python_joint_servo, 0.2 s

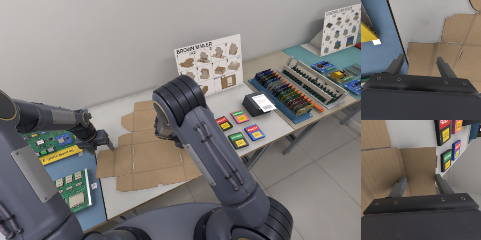R joints -40 68 -26 98 -41 56 59, 435 -179 841, 0 -71 -70, 0 -70 71, 71. L joints 2 42 -12 100 -13 37 0, 471 269 850, 0 -6 -100, 1 -100 6, 80. Torso joints 538. Base. Head -10 52. Camera 44 -12 1545, 61 -11 -79, -17 -98 0
right.servo_j([-0.702, 1.187, -0.456, 1.717, -0.724, 0.984, 1.029])
right.gripper.move(0.071)
left.servo_j([0.037, 0.727, -0.217, 1.744, -0.235, 0.637, -0.004])
left.gripper.move(0.080)
torso.move(0.538)
base.move(0.000, 0.000, 0.000)
head.move(-0.175, 0.906)

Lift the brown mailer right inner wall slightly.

right.servo_j([-0.757, 1.331, -0.471, 1.616, -0.707, 1.126, 1.069])
right.gripper.move(0.090)
left.servo_j([0.036, 0.726, -0.217, 1.742, -0.234, 0.642, -0.004])
torso.move(0.537)
head.move(-0.177, 0.907)
